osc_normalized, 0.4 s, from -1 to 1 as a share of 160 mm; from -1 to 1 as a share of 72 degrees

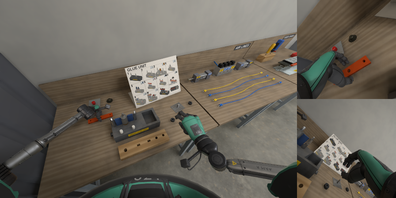R 365 -168 184, 70 11 -71, 65 31 69, 19, tips 15 30 124, 24 64 125, 6 64 125, -10 40 66, -22 39 59. L 510 320 22, -1 0 -100, -94 -35 0, 46, tips 15 -16 125, 24 -77 126, 6 -77 126, -10 -40 66, -21 -39 60. Base. Head -2 47. Camera 82 -3 657, 68 -2 -74, -3 -100 0

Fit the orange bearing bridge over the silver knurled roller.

[0.000, 0.000, 0.000, 0.000, 0.000, 0.000, 0.59, 0.000, 0.000, 0.000, 0.000, 0.000, 0.000, 0.000, 0.000, 0.000, 0.000, 0.000, 0.000, 0.000, 0.000, 0.000, -0.001, 0.002, -0.047, 0.001, -0.002, 0.007, 0.19, -0.001, -0.043, 0.000, 0.000, 0.041, -0.001, 0.000, 0.035, -0.002, 0.000, 0.000, 0.000, 0.000, 0.000, 0.000, 0.000, 0.000, 0.000, 0.000, 0.000]
